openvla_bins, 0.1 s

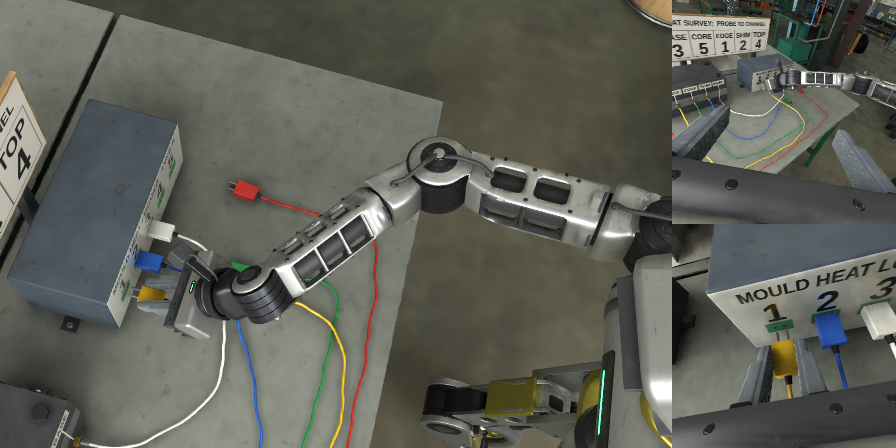R -264 102 1076, -81 6 58, 23 -88 42, 24. L 92 392 647, -49 -65 59, 87 -40 28, 110. Camera 1108, 11 -41 -91

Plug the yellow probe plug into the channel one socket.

126 128 128 128 128 128 0 128 128 128 128 128 128 255
